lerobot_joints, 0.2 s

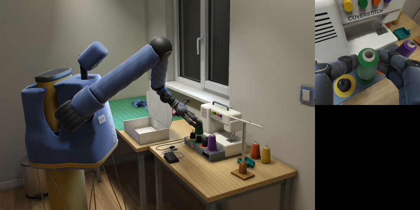R joints 127 -18 -112 112 -74 -20 -56, 657 303 187, 76 8 -65, 11 -99 2, 36, tips 0 -29 177, 15 27 178, -15 31 178. Torso joints 545. Camera 835 -1647 858, -21 94 -27, 98 21 -4
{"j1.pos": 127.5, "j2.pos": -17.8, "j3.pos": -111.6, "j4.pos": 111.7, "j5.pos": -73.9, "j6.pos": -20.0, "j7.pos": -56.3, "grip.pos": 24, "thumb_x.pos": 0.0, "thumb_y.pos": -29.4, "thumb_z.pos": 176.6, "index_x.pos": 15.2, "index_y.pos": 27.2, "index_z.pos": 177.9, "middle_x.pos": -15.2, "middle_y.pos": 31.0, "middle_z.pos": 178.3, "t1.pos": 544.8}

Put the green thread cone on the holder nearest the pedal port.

{"j1.pos": 124.1, "j2.pos": -18.7, "j3.pos": -112.6, "j4.pos": 111.2, "j5.pos": -75.2, "j6.pos": -22.8, "j7.pos": -55.4, "grip.pos": 14, "thumb_x.pos": 0.0, "thumb_y.pos": -19.0, "thumb_z.pos": 174.0, "index_x.pos": 15.2, "index_y.pos": 20.7, "index_z.pos": 176.3, "middle_x.pos": -15.2, "middle_y.pos": 22.2, "middle_z.pos": 176.4, "t1.pos": 544.5}
